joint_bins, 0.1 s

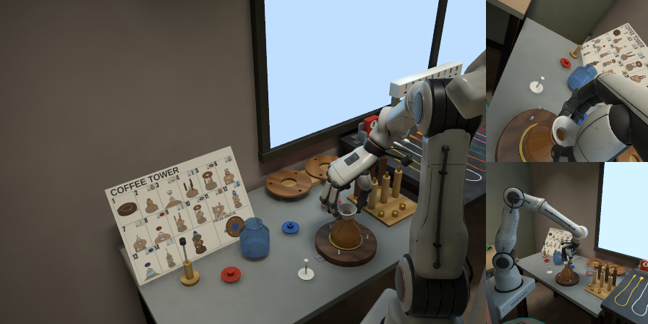R joints 55 9 116 13 83 -146, 385 -257 139, -2 -1 -100, 64 77 -2, 41, tips 21 34 176, 34 97 178, 9 97 178, -14 61 80, -31 59 72. Torso joints 396. Base. Camera -84 663 935, 59 -62 -52, -75 -66 -7

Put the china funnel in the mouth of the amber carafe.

128 128 128 128 128 128 79 128 127 127 128 130 128 128 129 129 128 128 128 128 128 128 128 128 128 128
